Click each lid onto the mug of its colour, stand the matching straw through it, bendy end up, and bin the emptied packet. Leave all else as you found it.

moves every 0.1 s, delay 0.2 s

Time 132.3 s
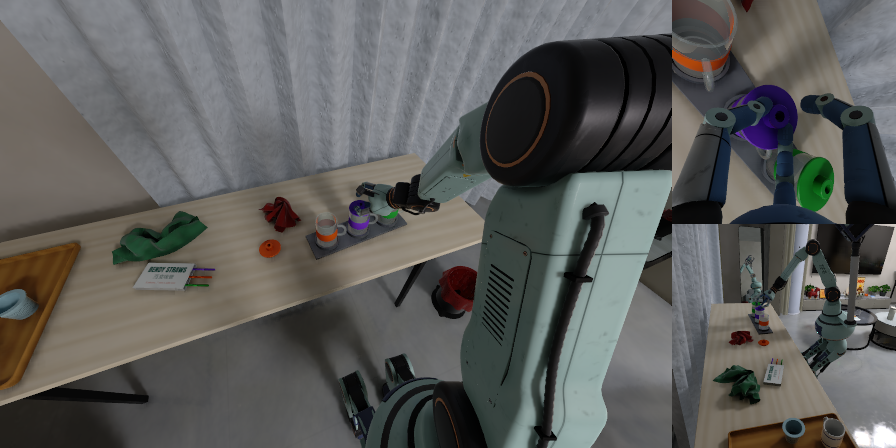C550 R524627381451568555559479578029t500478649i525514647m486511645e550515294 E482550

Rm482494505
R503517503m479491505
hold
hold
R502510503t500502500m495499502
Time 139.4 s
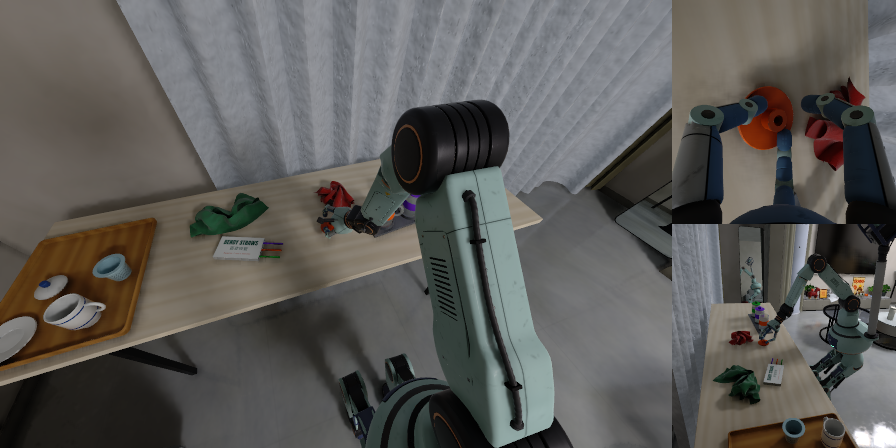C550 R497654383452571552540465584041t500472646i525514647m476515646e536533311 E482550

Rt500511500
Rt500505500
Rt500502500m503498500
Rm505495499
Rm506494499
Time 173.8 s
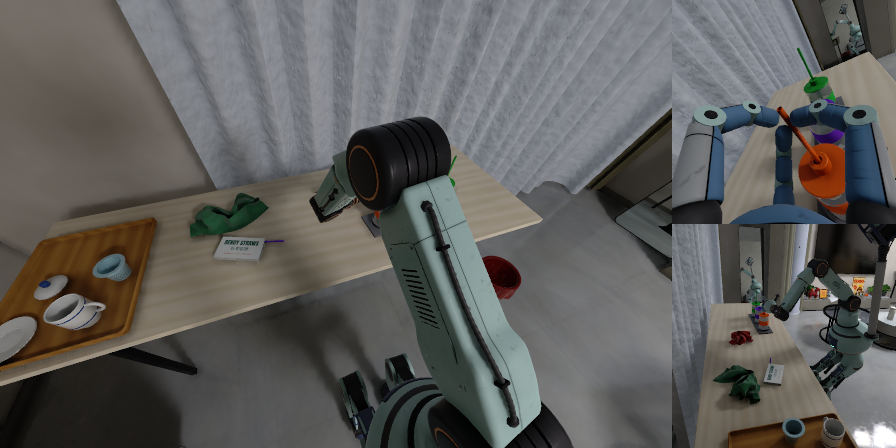C550 R547607392583502556527587458019t500482633i516509632m486508632e522538310 E482550

hold
R498500499
R489499492
R477499484499500501500
R469500480499500503500
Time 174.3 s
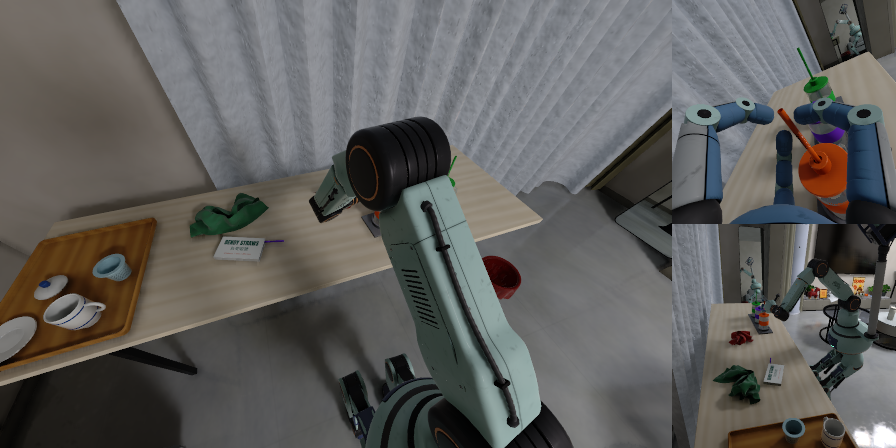C550 R545607391583502556527587458023t500480633i517510633m483510632e520537309 E482550

R465503481498501507500
R457512482495504516500
R449520483493507525500
R444524483492508529500
R444525484491509531500
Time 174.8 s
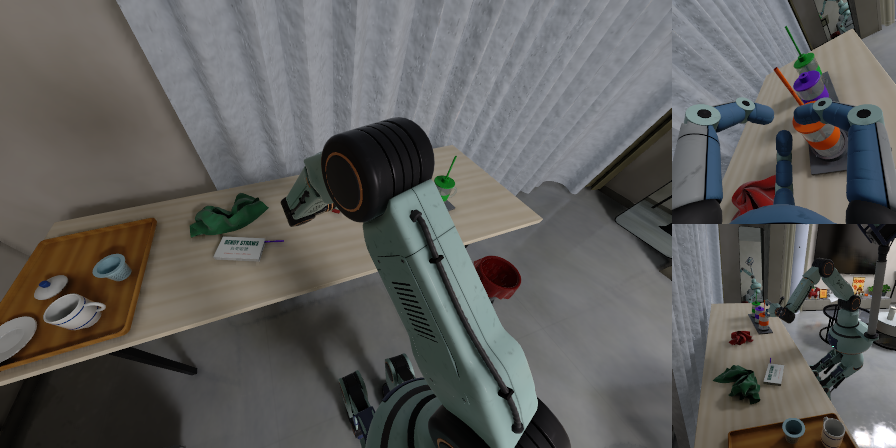C550 R524613381582525551504587451023t500480633i517510633m483510632e512535303 E482550

R446525485490509531500
R446526486490509531500
R446527486490508531500
R445528486490509532500
R447527487491509532500
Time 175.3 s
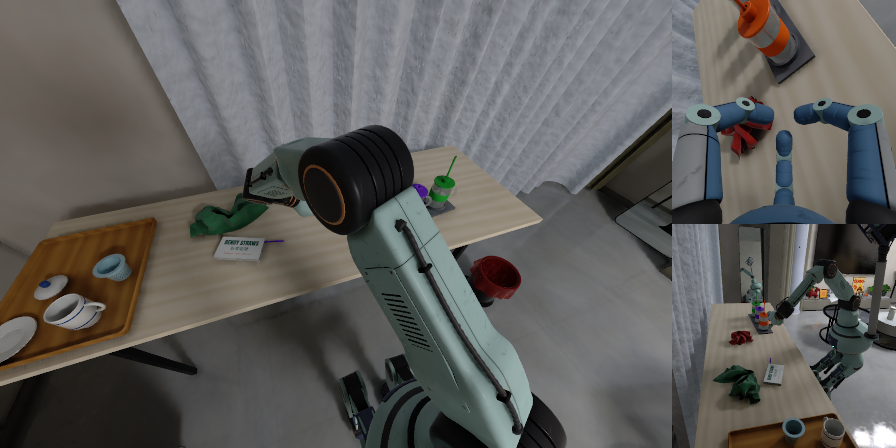C550 R493628371561574529451564441023t500480633i517510633m483510632e508536300 E482550

R447528487491509531500
R447527487490509530500
R448527488490510530500
R454525490492509527500
R462521492493507523500
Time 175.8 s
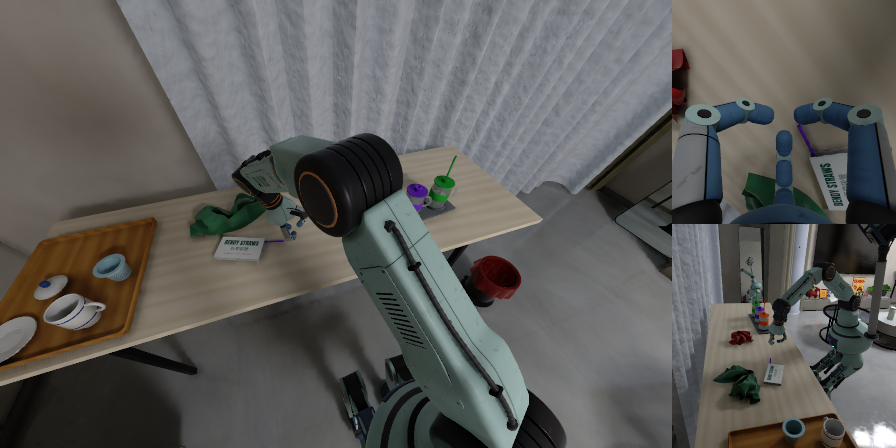C550 R462644362515599507417516446023t500480633i517510633m483510632e506540303 E482550

R477513495496504514500
R494505499498502505500
hold
R502500501500500501500
hold
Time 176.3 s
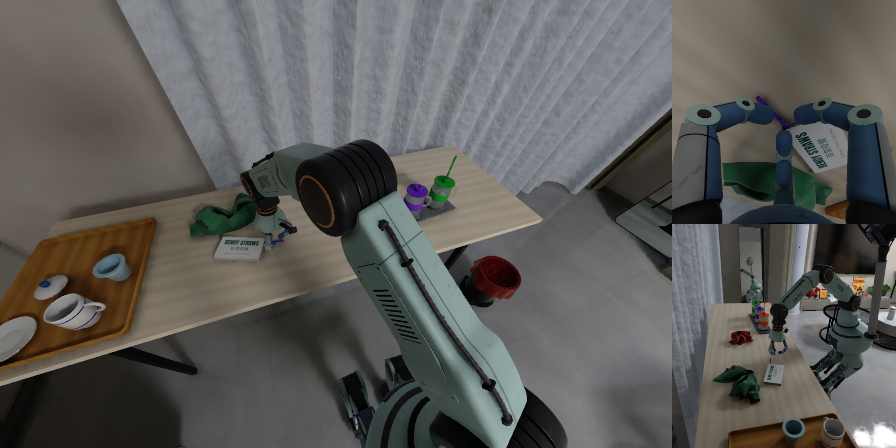C550 R451649360494600500412495452023t500480633i517510633m483510632e506543305 E482550

R500500500
R500501501
R502501507
R503502513500500499500
R502501510
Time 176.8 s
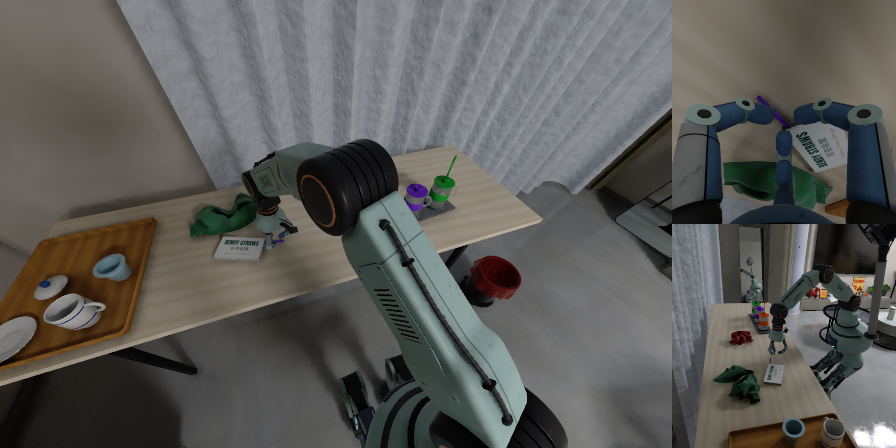C550 R451650361493600500412494452023t500480633i517510633m483510632e506543305 E482550

hold
hold
hold
R497515507500496500500
R494528512500493500500
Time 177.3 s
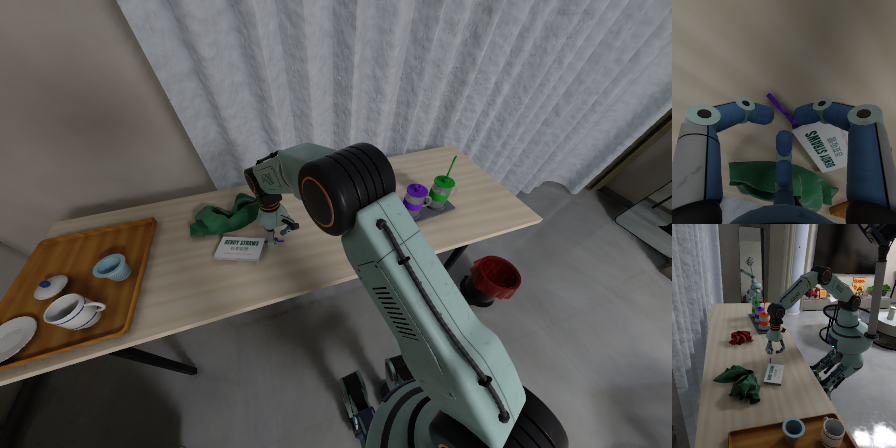C550 R452650363494600500412495452023t500480633i517510633m483510632e506545306 E482550

R494529512500494501500
R497522508501496501500
R499516504
R500512501
R500507500
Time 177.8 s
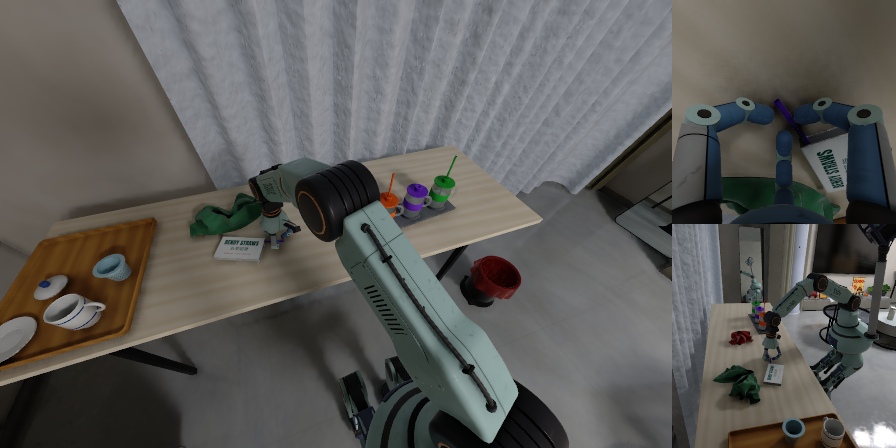C550 R450662368494600500417494445023t500480633i517510633m483510632e503556311 E482550

hold
Rt500499501
hold
Rt500504501i496498500m504498500
R500502500
Ri496498500m504498500
Rt500503501i496498500m504497500
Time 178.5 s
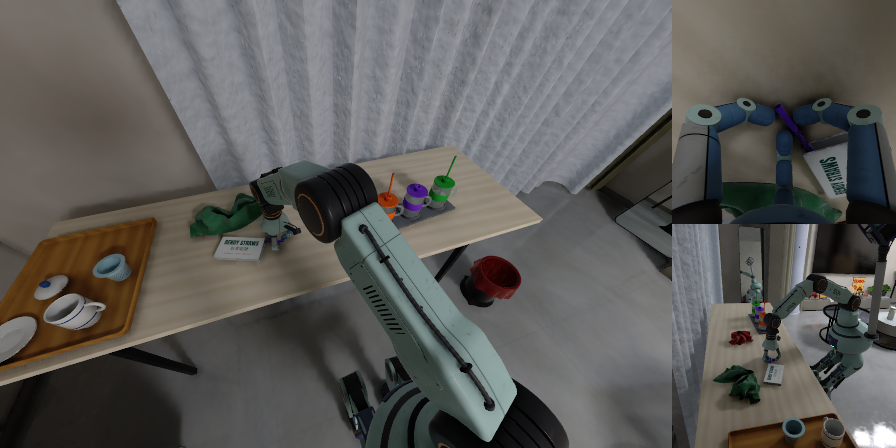C550 R450663368494600500417495445017t500484632i514509632m485509632e502556312 E482550

Rt500503501i496498500m504497500
Rt500503501i496498500
Rt500503501i501500500m504498500
Rt500504501m505498500
Rm505498500
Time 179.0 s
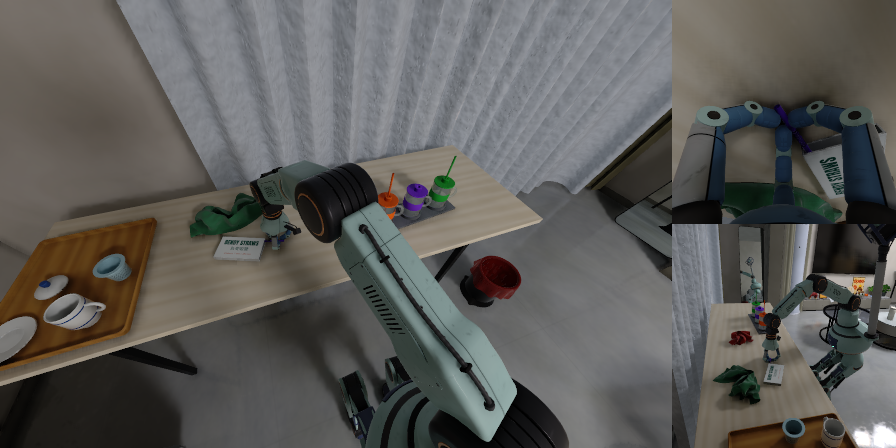C550 R450663368494600500417495445009t500488632i511507632m489506633e502556312 E482550

Rt500504501m505498500
Rt500504501m505498500
Rt500504500
Rt500501498i497498498m503498497
Rt500502497i495497497m505497495
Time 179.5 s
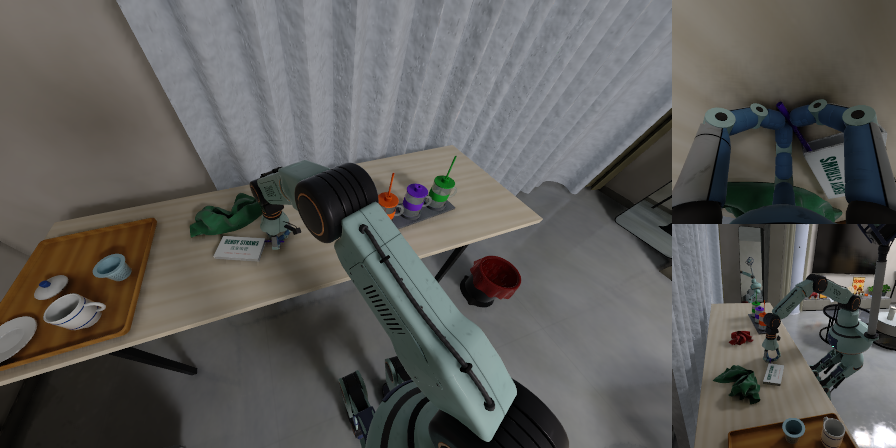C550 R450663368493600500417495445004t500493633i514508633m493504634e502556311 E482550

hold
Ri494497498m505497497
Rt500503499
hold
hold
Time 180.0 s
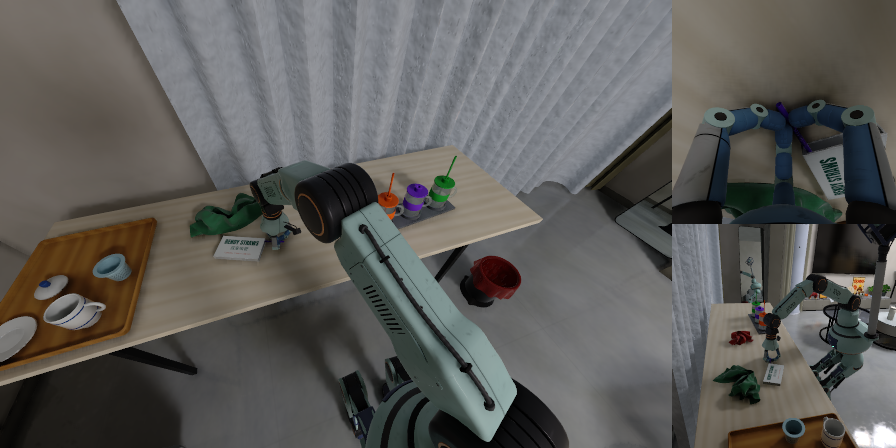C550 R450663368493600500417495445003t500493632i512507632m494503632e502556312 E482550

hold
R503499500500500498500
R508496500500500497500
R519496501500500497500
R530498501
R538499501
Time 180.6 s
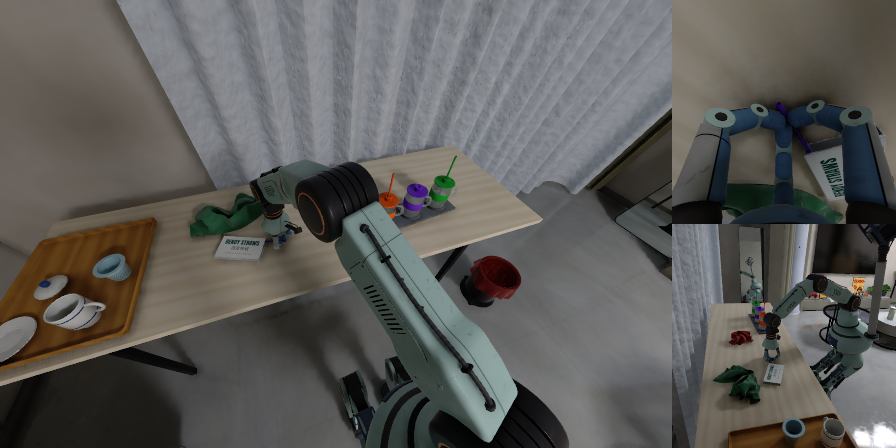C550 R454662368497600500417497445003t500493632i512507633m494503633e504554311 E482550

R541498501m506497496
R542498502500500499500
R543498502500500498500
R542495502500500496500
R541489501500500493500
